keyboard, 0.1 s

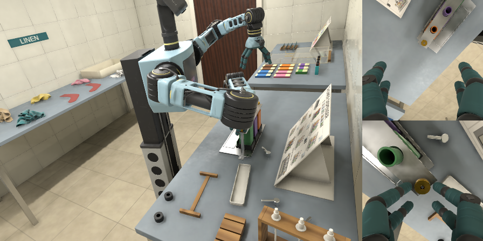R 163 535 876, 0 100 0, 31 0 -95, 33, tips 19 -25 131, 19 24 131, -19 24 131, -19 -24 131. L 321 339 1152, 0 100 0, -99 0 -10, 112, tips 19 66 131, 19 -67 131, -19 -66 131, -19 66 131. Base. Camera 686, -8 46 89, 99 17 0

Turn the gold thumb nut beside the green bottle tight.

R> d3 s2 q11 L> x1
